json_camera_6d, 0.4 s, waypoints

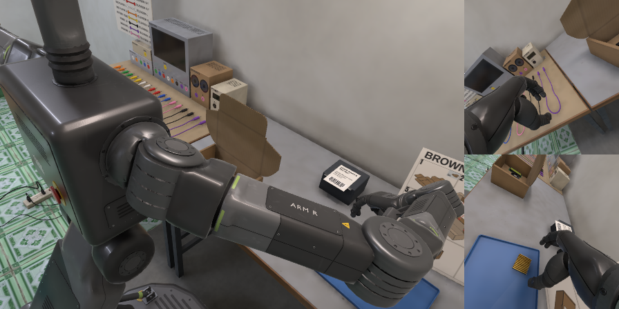R 365 191 832, -6 79 62, -37 -59 72, 80, tips 15 -1 124, 24 94 125, 6 95 125, -10 40 66, -22 39 59. L -351 -116 1141, 7 71 71, -72 52 -45, 36, tips 16 -21 124, 23 -72 125, 6 -73 126, -10 -40 66, -21 -39 60. Base. Camera 1555, 6 -79 -61
{"right": {"position": [0.365, 0.191, 0.832], "rotation": [-0.926, 0.187, -0.328, -0.373, -0.590, 0.717], "gripper": 0.080, "thumb": [0.015, -0.001, 0.124], "index": [0.024, 0.094, 0.125], "middle": [0.006, 0.095, 0.125], "ring": [-0.010, 0.040, 0.066], "little": [-0.022, 0.039, 0.059]}, "left": {"position": [-0.351, -0.116, 1.141], "rotation": [0.688, 0.478, -0.545, -0.722, 0.523, -0.453], "gripper": 0.036, "thumb": [0.016, -0.021, 0.124], "index": [0.023, -0.072, 0.125], "middle": [0.006, -0.073, 0.126], "ring": [-0.010, -0.040, 0.066], "little": [-0.021, -0.039, 0.060]}, "base": [0.000, 0.000, 0.000]}

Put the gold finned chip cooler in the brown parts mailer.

{"right": {"position": [0.378, 0.195, 0.829], "rotation": [-0.911, 0.212, -0.354, -0.409, -0.579, 0.705], "gripper": 0.080, "thumb": [0.015, -0.001, 0.124], "index": [0.024, 0.095, 0.126], "middle": [0.007, 0.094, 0.125], "ring": [-0.010, 0.040, 0.066], "little": [-0.022, 0.039, 0.060]}, "left": {"position": [-0.351, -0.116, 1.140], "rotation": [0.688, 0.479, -0.545, -0.722, 0.523, -0.453], "gripper": 0.036, "thumb": [0.015, -0.021, 0.124], "index": [0.023, -0.072, 0.125], "middle": [0.006, -0.073, 0.126], "ring": [-0.010, -0.040, 0.066], "little": [-0.021, -0.039, 0.059]}, "base": [0.000, 0.000, 0.000]}
